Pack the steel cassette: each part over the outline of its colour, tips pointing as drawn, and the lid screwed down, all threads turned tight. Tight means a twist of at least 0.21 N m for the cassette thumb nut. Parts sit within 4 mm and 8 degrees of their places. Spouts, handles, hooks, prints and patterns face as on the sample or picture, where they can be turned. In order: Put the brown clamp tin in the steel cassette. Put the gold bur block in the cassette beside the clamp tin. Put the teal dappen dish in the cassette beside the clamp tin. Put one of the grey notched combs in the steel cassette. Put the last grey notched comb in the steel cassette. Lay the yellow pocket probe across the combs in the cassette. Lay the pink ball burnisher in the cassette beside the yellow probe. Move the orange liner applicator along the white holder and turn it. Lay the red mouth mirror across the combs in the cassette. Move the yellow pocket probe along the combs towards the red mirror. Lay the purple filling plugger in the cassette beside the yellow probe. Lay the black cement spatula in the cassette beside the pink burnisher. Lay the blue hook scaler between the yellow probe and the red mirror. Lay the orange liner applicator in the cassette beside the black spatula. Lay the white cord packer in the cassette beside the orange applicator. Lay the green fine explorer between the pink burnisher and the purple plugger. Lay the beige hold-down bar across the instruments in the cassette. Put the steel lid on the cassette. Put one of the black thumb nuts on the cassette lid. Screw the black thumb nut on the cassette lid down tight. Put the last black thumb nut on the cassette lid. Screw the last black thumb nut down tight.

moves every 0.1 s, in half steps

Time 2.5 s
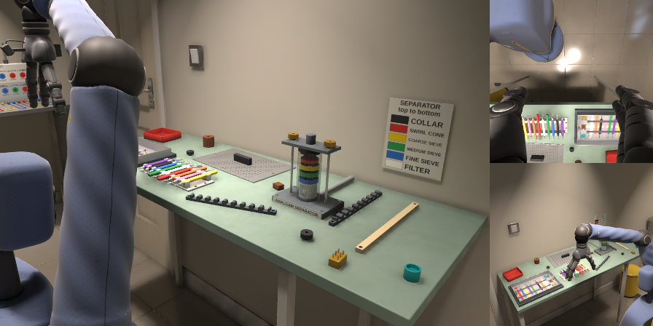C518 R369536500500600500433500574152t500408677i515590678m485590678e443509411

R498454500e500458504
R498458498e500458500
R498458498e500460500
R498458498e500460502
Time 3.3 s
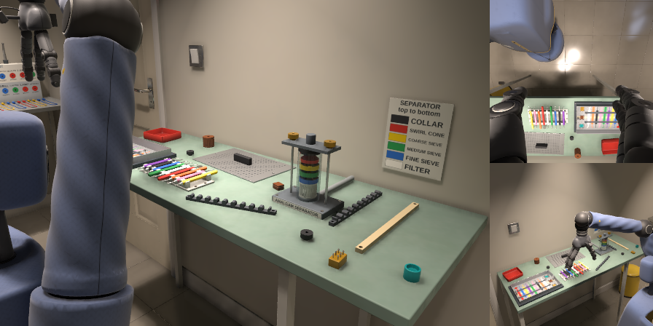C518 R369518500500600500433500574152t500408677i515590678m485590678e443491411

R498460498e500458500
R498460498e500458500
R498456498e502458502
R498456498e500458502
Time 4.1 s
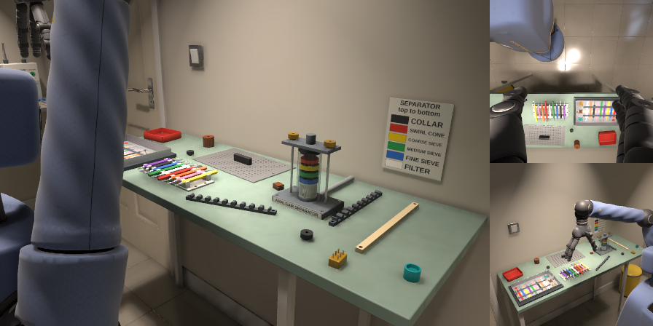C518 R369503500500600500433500574152t500408677i515590678m485590678e443473411

hold
hold
hold
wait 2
R500498498500502500500
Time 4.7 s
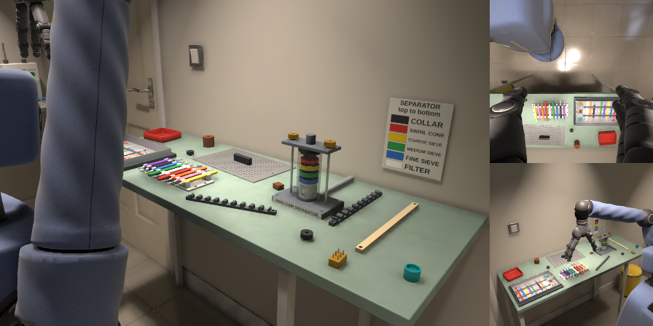C518 R369503500500600500433500574152t500408677i515590678m485590678e443473411

R502500500498504500500
R504502502496508502500e506500501
R506504503496512502500
R508504503494516503500e510498495
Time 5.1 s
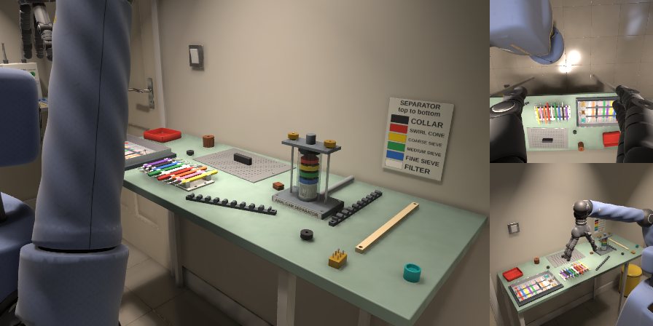C518 R370504501499600498437501578152t500408677i515590678m485590678e444473410

R511506507492518505500e512500497
R513508511493522507500e516498496
R515510512493526507500e515498494
R520512514493530507500e517498492
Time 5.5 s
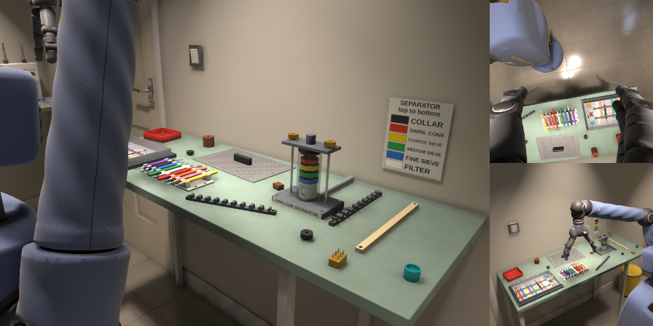C518 R373506503494599492451504587152t500408677i515590678m485590678e447473410

R524514518491532507500e519498492
R529514523491534507500e519498492
R531516527493538507500e521498492
R537520530493540507500e521498490
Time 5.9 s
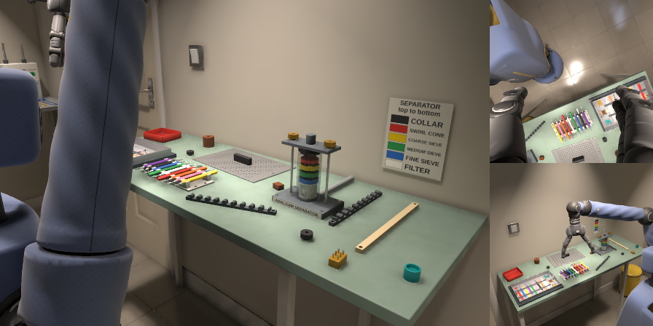C518 R379510508486598488475508596152t500408677i515590678m485590678e451473408

R544522536493542507500e523496488
R552524537495546507500e525496487
R559528540496548504500e525496485
R567530541496548504500e525498485
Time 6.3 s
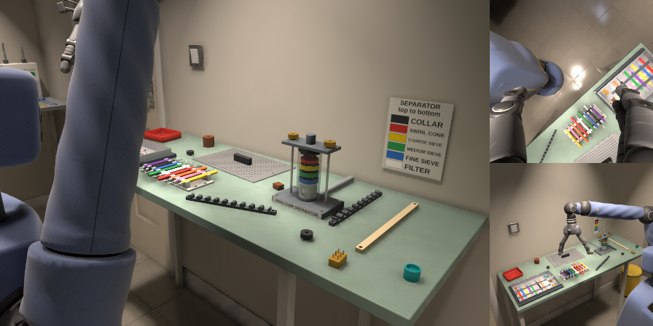C518 R390515517477597489507513599152t500408677i515590678m485590678e457472407

R573534541496550502500e525498485
R582536537498550500500e525498485
R590538535498550498500e523498486
R598540532498550498500e523498486
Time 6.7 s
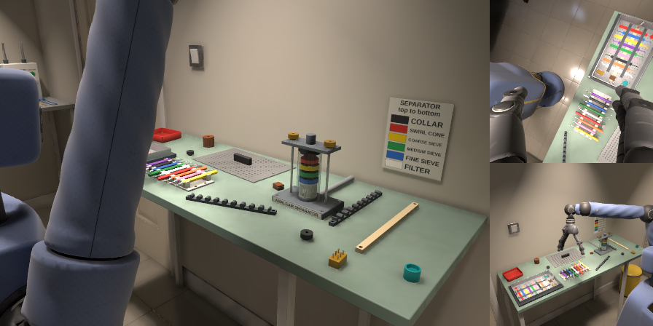C518 R408523525472596495542517589152t500408677i515590678m485590678e463472404

R605542527498552496500e523498488
R611544518497550492500e521498488
R612544510497548490500e517498486
R613542504497546488500e517500486
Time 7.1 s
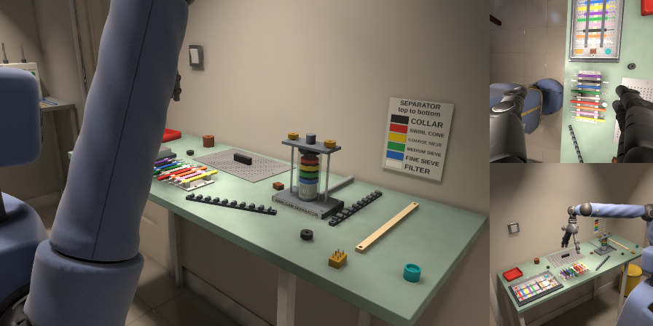C518 R432533530473596503572518567152t500408677i515590678m485590678e469472401

R612544496495546488500e515500488
R611542488495544487500e515500490
R609540480495540487500e513500493
R600536475495538487500e509500493
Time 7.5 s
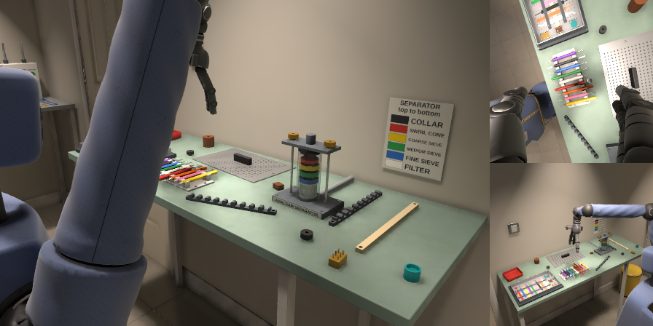C518 R457543528482598507591514539152t500408677i515590678m485590678e475473399

R594534472493534487500e508500495
R587530469493532487500e506500497
R579526465493528487500e504500500
R569524465493526487500e502502502
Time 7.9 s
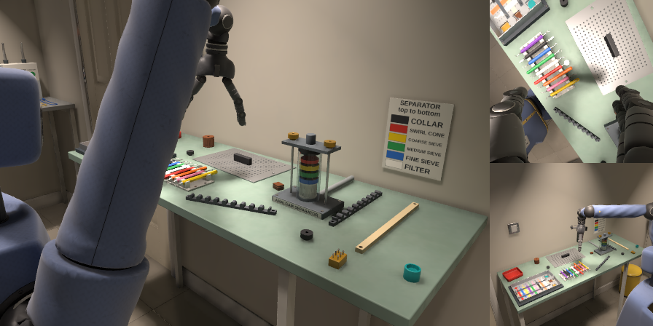C518 R475549522490599506598509517152t500408677i515590678m485590678e479473396

R559520468493522489500e502502502
R547516471493518491500e500500504
R538510476493514491500e498500504
R528508481495512492500e498500504
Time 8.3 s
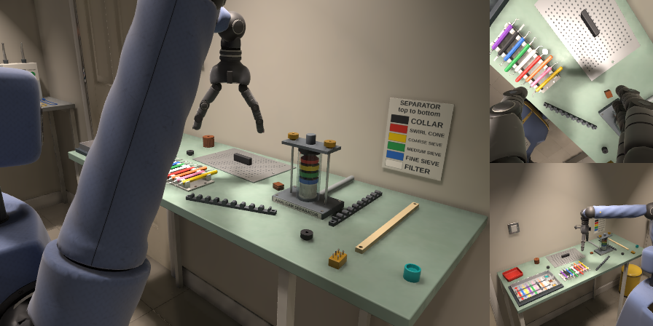C518 R490554515498600502600502500152t500408677i515590678m485590678e481473395

R519506486495508494500e498502504
R509502491498504496500e496502504
hold
hold
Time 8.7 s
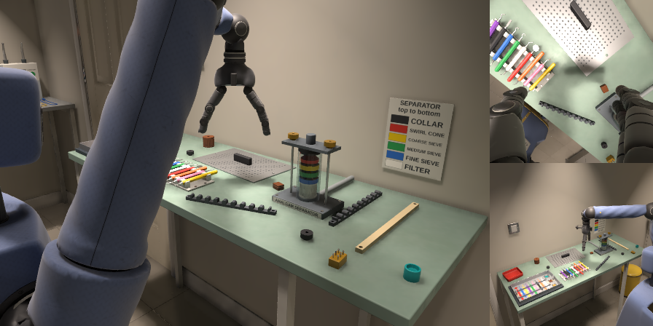C518 R493555512500600500600500496152t500408677i515590678m485590678e481473395

hold
R498498500
hold
hold
R496496500
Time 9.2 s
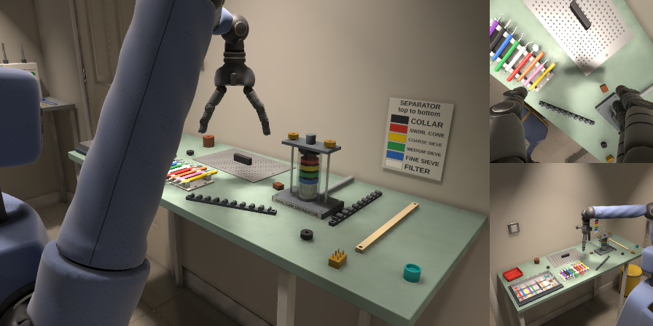C518 R493555513500600500600500496152t500408677i515590678m485590678e480473395

R494496501
hold
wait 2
R498496498t500507500i500493500m500493500
Rt500512500i500488500m500488500
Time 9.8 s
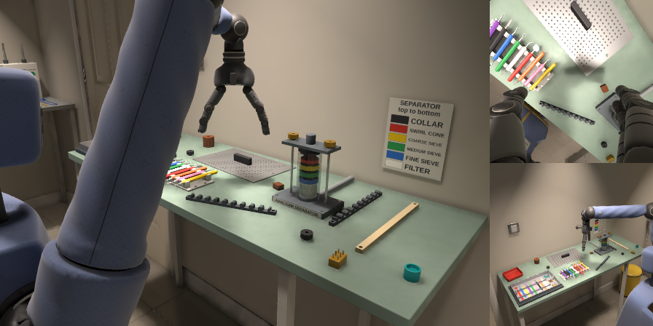C518 R492554512500600500600500496152t500410677i515588678m485588678e480473395

R496496500t500511500i500489500m500489500
Rt500509499i500490499m500490499
Rt500507500i500489500m500489500
Rt500506500i500489500m500489500
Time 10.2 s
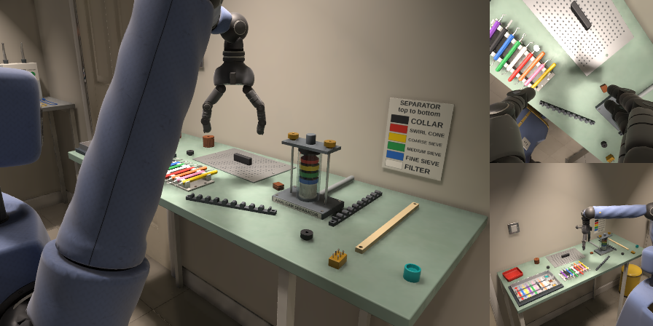C518 R492554513500600500600500496129t500423677i515574678m485574678e480473395

Rt500506500i500488500m500488500
Rt500507500i500489500m500489500
Rt500507500i500489500m500489500
Rt500508500i500488500m500488500
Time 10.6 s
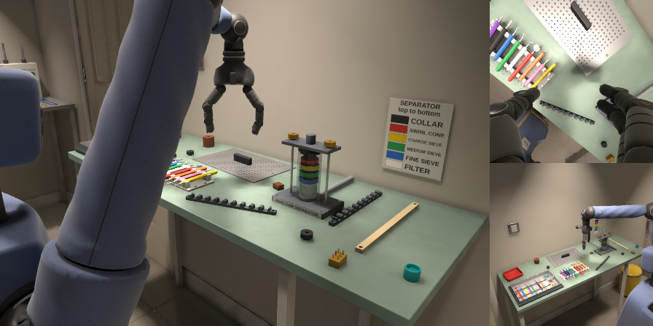C518 R492554513500600500600500496104t500432677i515559678m485559678e480473395

Rt500509500i500488500m500488500e508498503
Rt500509500i500488500m500488500
Rt500509500i500488500m500488500e516492502
R498500500t500509500i500488500m500488500
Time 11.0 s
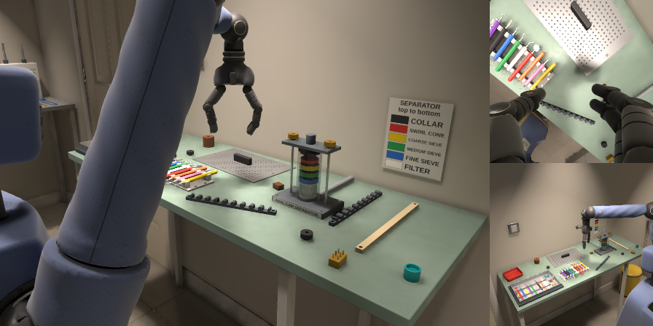C518 R492554512500600500600500496082t500442677i515546678m485546678e481472395

Rt500509500i500488500m500488500e521488504
Rt500511500i500495500m500495500e523488504
Rt500512500i500494500m500494500e525484503
Rt500512500e523486504
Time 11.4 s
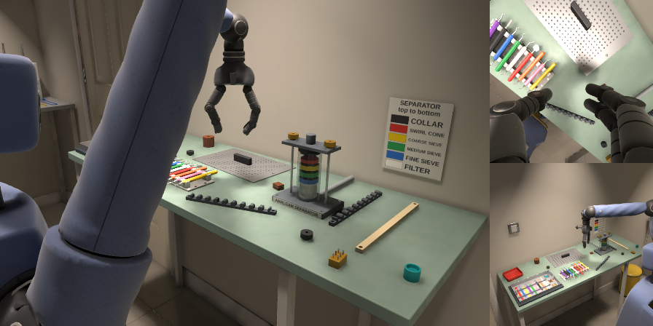C518 R492554512500600500600500496056t500456677i515534678m485534678e485469395

R496498500t500512500e525484503
Rt500504499i500495499m500495499e527482505
Rt500502500i500499500m500499500e529480505
Rt500503500e529480505
